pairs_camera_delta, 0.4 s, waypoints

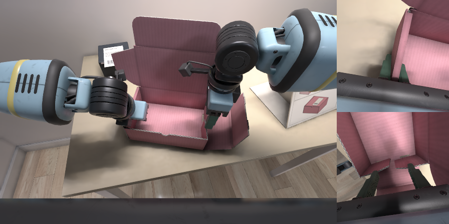R 116 4 464, -1 56 83, 15 -82 55, 66. L -108 10 540, 6 18 98, 99 12 -9, 9. Base. Head 0 56. Camera 1274, 0 -56 -83

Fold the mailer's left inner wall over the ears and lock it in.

R: position x=+1 y=-3 z=+0 rotation rx=-0.7 ry=+0.4 rz=-0.3 grip=+1 | L: position x=-2 y=+9 z=+17 rotation rx=+0.3 ry=+0.1 rz=+0.1 grip=-1 | base forward=+0 left=+0 turn_left=+0.0 | head pan=+0.1 tilt=+0.0
